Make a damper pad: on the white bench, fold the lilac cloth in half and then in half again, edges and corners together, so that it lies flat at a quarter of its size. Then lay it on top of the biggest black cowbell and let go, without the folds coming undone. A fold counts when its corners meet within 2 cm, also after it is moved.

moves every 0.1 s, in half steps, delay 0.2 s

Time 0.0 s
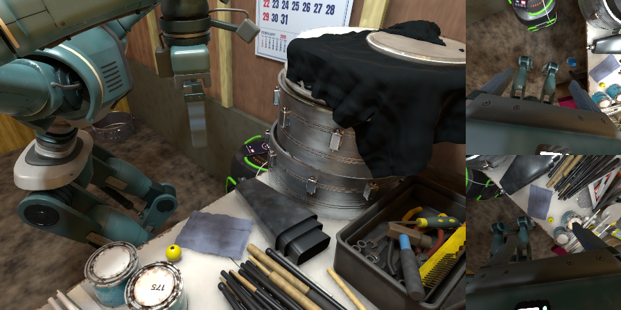C534 R483560347499600500518500402110e423521305 L474559444500600500519500402110e451515515

hold
R500494500 L500494500
R500482500e500482500 L500482500e500482500
R500466500e500466500 L500466500e500464500
R500452500e500454500 L500452500e500454500
R500448500e499450503 L500448500e499454498
R500450500e499452503 L500450500e499454498
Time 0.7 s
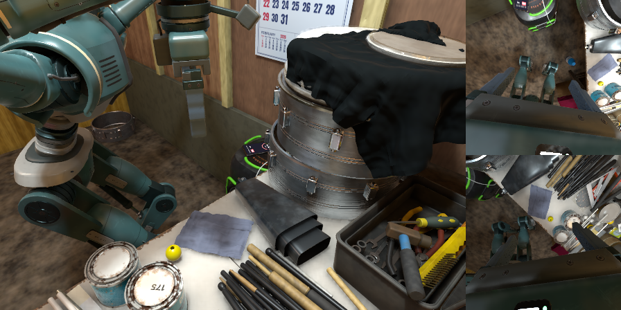C534 R483554347499600500518500402110e423517305 L474554444500600500519500402110e450511515

R500458500e500458500 L500458500e500458500
R500462500e502460499 L500460500e500460500
R500464500e502462499 L500464500e501460502
R500474500e501470497 L500476500e502466503
L500490500
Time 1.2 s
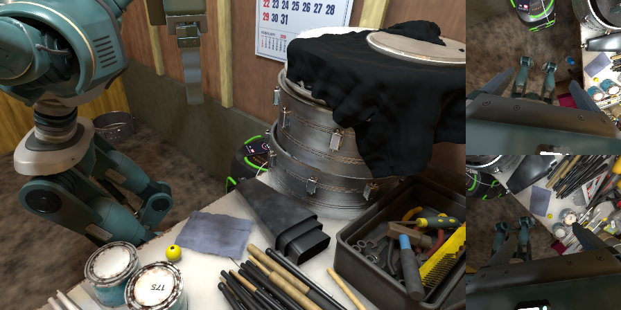C534 R483542347499600500518500402110e423505305 L474541444500600500519500402110e450499514

hold
hold
hold
hold
R496510497500502500460
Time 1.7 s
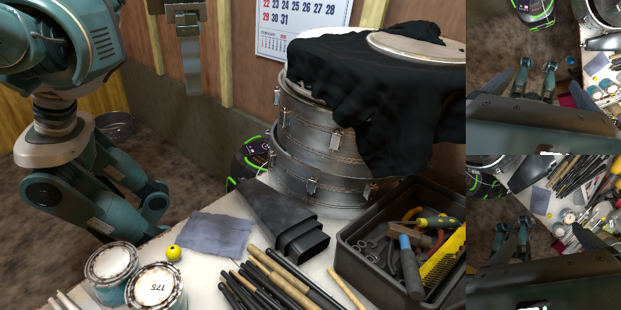C534 R483540347499600500518500402110e423501305 L474539444500600500519500402110e450495515

R493522492500508500460
R488542486500522500460
R484558484500534500460e482544480
R480564484500544500460e470526487
R480562484500550500460e462506494
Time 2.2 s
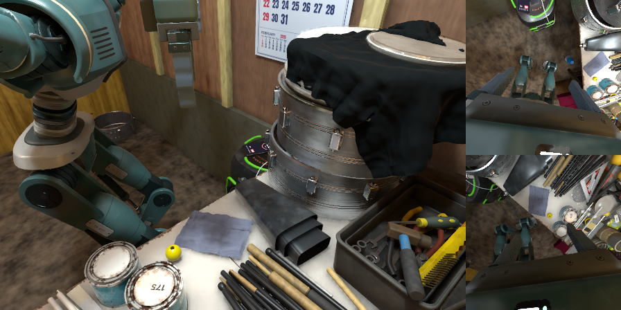C534 R481546345500600500508500400085e423506302 L474539444500600500519500402110e450495515

R482562485500552500460e462494498
R486564483500552500460e465484503
R487564484500552500500
R490562487500552500500
R494562490500552500500
